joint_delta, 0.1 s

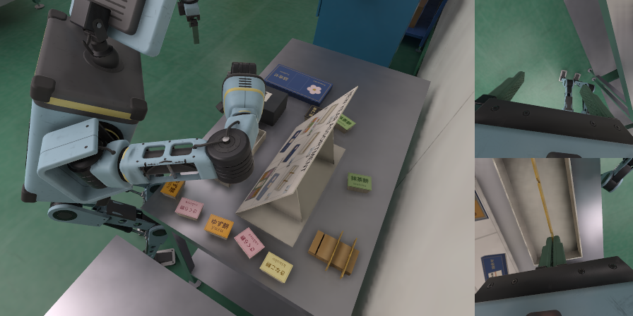R joints 132 23 -97 99 -77 92 32, 474 -82 927, -8 -8 -99, -69 72 0, 1. L joints 146 69 -89 118 110 -108 52, 404 343 1048, 0 1 -100, -1 -100 -1, 110. Torso joints 358. Base. Camera 300 -752 1677, 15 58 -80, 97 -25 0

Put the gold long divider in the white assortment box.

R492503495495491495492499 B500500500
